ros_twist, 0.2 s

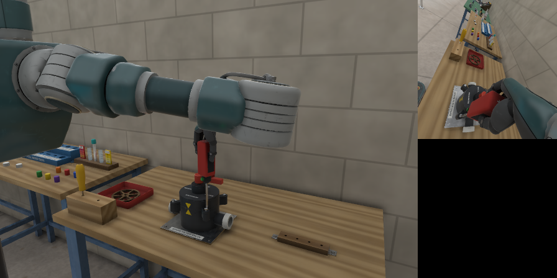R 447 -208 278, 0 0 -100, 42 91 0, 37, tips 13 20 124, 21 71 125, 4 72 125, -13 65 122, -28 68 109. Base. Camera -272 -641 538, 84 49 -24, 50 -86 -1

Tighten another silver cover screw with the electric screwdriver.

twist: {linear: {x: 0.000, y: 0.000, z: 0.000}, angular: {x: 0.00, y: 0.00, z: 0.00}}
gripper: {position: 0.022}
thumb: {thumb_x: 0.006, thumb_y: 0.002, thumb_z: 0.003}
index: {index_x: 0.000, index_y: 0.000, index_z: 0.000}
middle: {middle_x: 0.000, middle_y: 0.000, middle_z: 0.000}
ring: {ring_x: 0.000, ring_y: 0.000, ring_z: 0.000}
little: {little_x: 0.000, little_y: 0.000, little_z: 0.000}
cmd_vel: {linear: {x: 0.000, y: 0.000}, angular: {z: 0.00}}
